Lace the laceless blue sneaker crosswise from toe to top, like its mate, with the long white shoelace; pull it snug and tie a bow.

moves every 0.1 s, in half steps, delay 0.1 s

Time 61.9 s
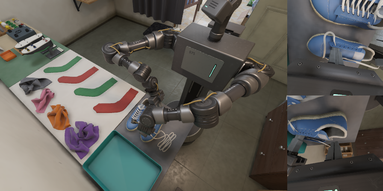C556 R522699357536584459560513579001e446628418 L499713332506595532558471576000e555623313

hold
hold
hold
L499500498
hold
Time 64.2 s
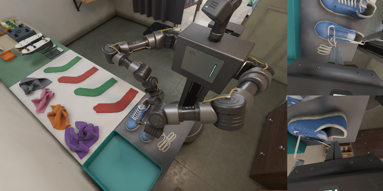C556 R522699357536584459560513579001e446628418 L508689321506595531558471576000e566604304

hold
hold
hold
L504488496495504503500
L510474488487510506500
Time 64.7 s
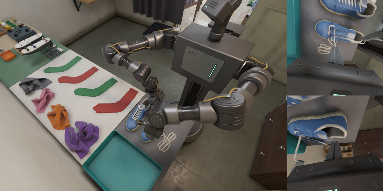C556 R522699357536584459560513579001e446628418 L508689320506595531558471576000e566604304

L518452478477518512500
L525436470469524513500
L530414461460530518500e551400508
L533404454454534521500e561392514
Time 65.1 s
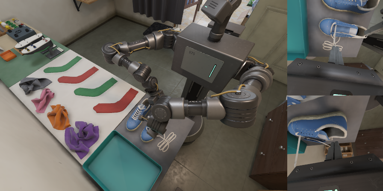C556 R522699357536584459559513579001e446628418 L511681317503598518567485573000e571594303

L534396452451536522500e571390516
L536396451451536522500e576400518
L537396453452534520500
R499500498499500503500 L537398453455532518500
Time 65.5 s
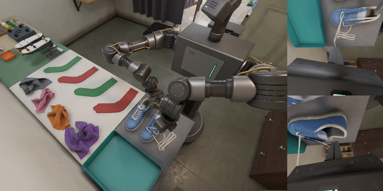C556 R522699357536584459559513579001e446628418 L517662307489598487582517555000e584574306

R492498493497496504500 L537396453461528515500
R484496486494490505500 L537394453466522513500
R470492472491482509500 L537396453470518508500e579446519
R458490461488476513500 L537394453472514507500e578450521
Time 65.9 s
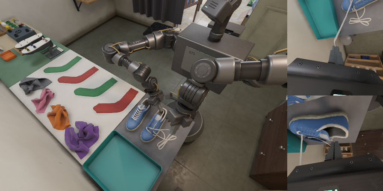C556 R521699355535584458557516581001e446628418 L525642298473589464587538530000e600560309

R445486449483468515500 L537398453476512505500e575458521
R437484440479462517500 L538396452476510505500e576466518
R432482436479460520500 L538396452476510505500e575472516
R434482435477460521500 L537396453477510507500e573476517
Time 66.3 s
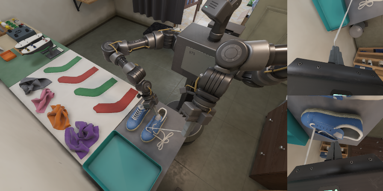C556 R511696346536583457537529588001e445627421 L532621289466581452588546515000e615552313

R438480439476458523500 L538396452477512507500e572486504
R442478446474456524500 L538394452476512505500e569496495
R453472459472454525500 L539394453476510505500
R463470471469454527500 L538398454476510505500
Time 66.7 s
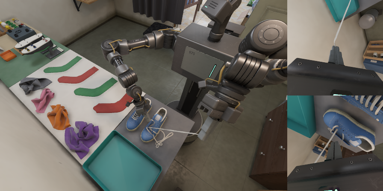C556 R499693334537581454507547588001e446625420 L539601280458571443586551500000e629549314

R470466486466452530500 L533408459479510506500
R478462496464450531500 L528420466482508504500
R485458501462448532500 L521442476487506504500
R487460502462448532500e495478530 L513462482490504503500
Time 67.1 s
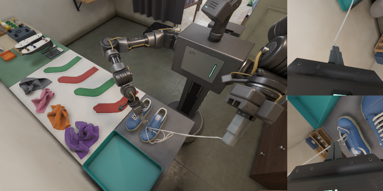C556 R492686330537577449469562572001e445622423 L546583272452561437584553487000e640548315

R488458504462448532500 L506480490
R487458504462448532500
R487458506462448532500
R487460506462448532500
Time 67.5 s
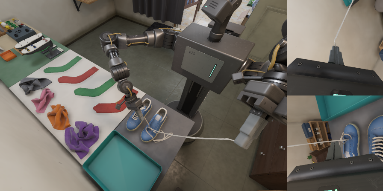C556 R490678331540572443436566539001e444618429 L548578269450557435583553483000e642548315

R491464504467454528500
R493470504471462523500
R496478504478472518500
R497484504486480512500
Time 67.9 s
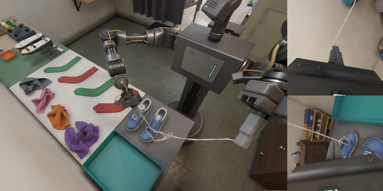C556 R488671332545567441417556501001e443616434 L548578270450557435583553484000e642548315

R496492502492488506500
hold
R500500500
hold
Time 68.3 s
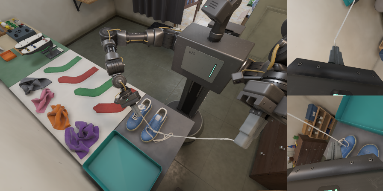C556 R487669332547565440415551488001e443616436 L548578270450557435583553484000e642548315

hold
hold
hold
hold
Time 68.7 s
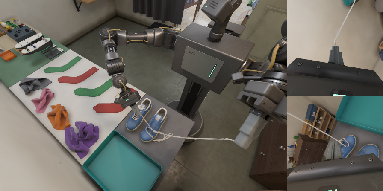C556 R487669332547565440415551489001e443616436 L548578270450557435583553484000e642548315

hold
hold
hold
hold
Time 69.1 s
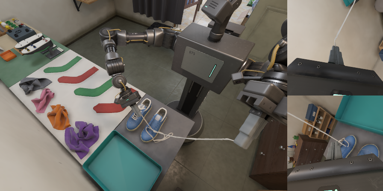C556 R487669332547565440415551489001e443616436 L548578270450557435583553484000e642548315

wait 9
L495500512496508497500
L487502524491516496500
L477504543484530490500e508508489
L467506559479542486500e508512485
L454510579474556479500e504518476
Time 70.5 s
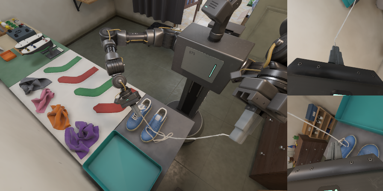C556 R487669332547565440415551489001e443616436 L546578274446556437583550473000e643549314

L449510590469564478500e497518472
L446512598466568477500e493514477
L446512598467570479500e491508487
L448520597469570478500
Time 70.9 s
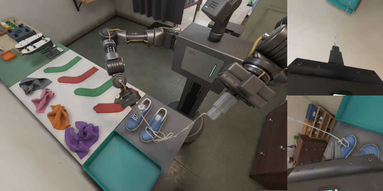C556 R487669332547565440415551489001e443616436 L536580290431553451569529434000e643552310

L450528592470572481500
L453544581477572485500
L459562570484574490500
L468582556490574494500
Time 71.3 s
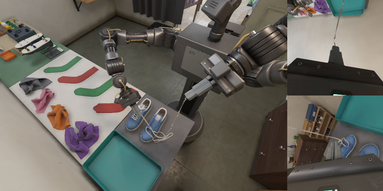C556 R487669333547565440415551489001e443616436 L526585308421556475533505406000e640555306

L477596547495574498500e491580420
L489602546500568500500e494584425
L503604550501562502500e495582436
L521598556503552501500
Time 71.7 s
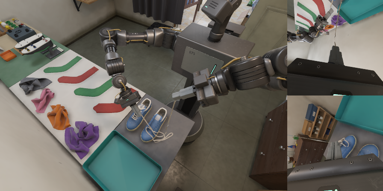C556 R487669332547565440415551489001e443616436 L521602318419558511486499401000e638568292

L535594561502544499500
L547588564502538499500
L554586567500534500500
L555584566500532500500e508544476
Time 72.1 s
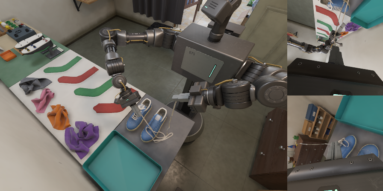C556 R487669332547565440415551489001e443616436 L527621330426557536456500410000e638581283

L557586565500532500500e503542479
L562586556502532499500
L564584544502532499500
L564584521500530500500
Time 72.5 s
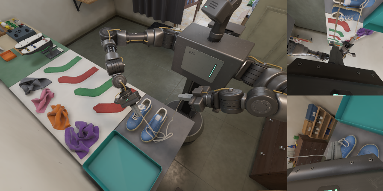C556 R487669332547565440415551489001e443616436 L538637342436557551438499422000e639590278

L563584500500526500500
L556584474499516498500e544562485
L544582453e549556491
L521584440500494500500e541556493
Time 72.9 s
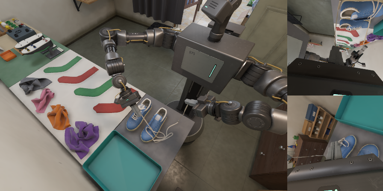C556 R487669332547565440415551489001e443616436 L550654343445557561426500433000e645603274

L500584433500484500500e530556492
L478584428500476500500e512552492
L463586427499472498500e494550492
L454586429499470498500e484550490
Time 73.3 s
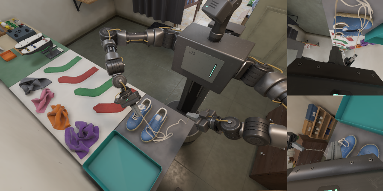C556 R487669332547565440415551489001e443616436 L551670331440557557431500427000e651614273

L447584430499468498500e470546490
L444584436499468498500
L439584441498466496500
L434586448496464493500
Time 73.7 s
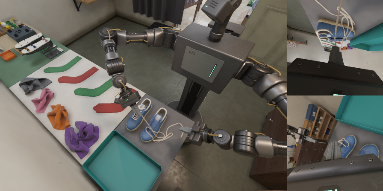C556 R487668332547565440415551489001e443615436 L542686317431558543447501415000e646623271

L429582453495462489500
L424580460495460485500e404532501
L422578465495458480500e391522505
L425574470496456473500e371508515
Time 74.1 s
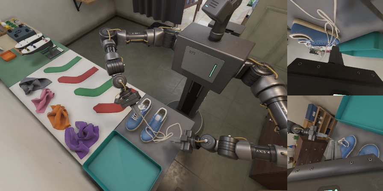C556 R487669332547565440415551489001e443615436 L529703308427564524469501405000e633632270

L431570474496454464500
L438562479496452455500
L445552483498454447500
L452546488501462439500
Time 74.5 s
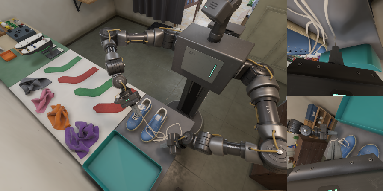C556 R487669332547565440415551489001e443616436 L516718302439579503498503400000e607632274

L459542489504470433500
L470534493505480435500
L478526496506488441500
L486516498507494456500
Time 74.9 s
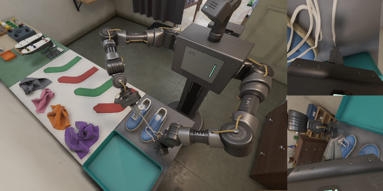C556 R487669332547565440415551489001e443616436 L508727300476597496520501402000e576629290

L489508501505498470500
L496502500504500485500
L498500501501500493500
hold
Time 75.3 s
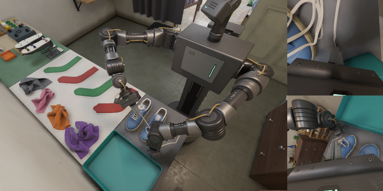C556 R487669332547565440415551489001e443616436 L505729300499600500522500402000e561632304

hold
hold
L500500500500500500514
hold
hold
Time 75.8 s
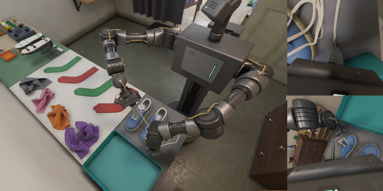C556 R487669332547565440415551489001e443616436 L505729299500600500522500402000e561632305

hold
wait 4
L500496500
L500488500
L503474501499498503500
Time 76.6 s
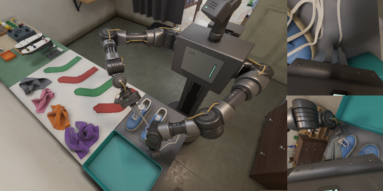C556 R487669332547565440415551489001e443616436 L505729299500600500522500402014e561632305

L509460504501494506500
L515444508503486514500
L522430513505478524500
L529416517507470532500
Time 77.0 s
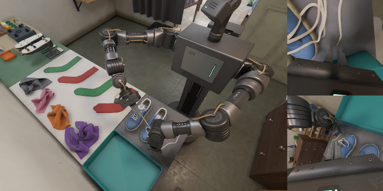C556 R487669332547565440415551489001e443616436 L506722300496600500526502403014e565627300

R502500499501500502500 L536410522510462538500
L538406526511458544500
L540406527512456546500e620472436
L536410531512462546503
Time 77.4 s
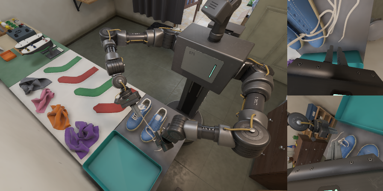C556 R487669332546565440414551489001e443616436 L512706304471596501546515413014e587620283

L523420538511470544500
L504432547506480544500
L486444556504492543500
L468456565499504543500
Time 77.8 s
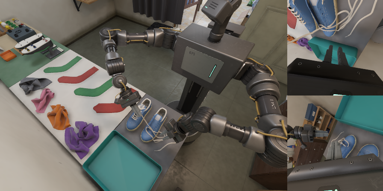C556 R488669332546566440414550489001e443616436 L517689311443582497556536425017e603617276

L453464572496514542500
L445472577494520541500
L443472578493522539500
L446474572493520539500e487582506
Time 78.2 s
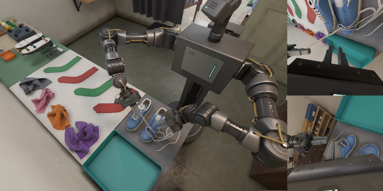C556 R487669332546566440414550489001e443616436 L509681325423563500539548421017e602625276

L452476564493518535500e490584507
L462482550494514528500e494578510
L474486538496512520500e498564510
L485490523498508514500e503542505
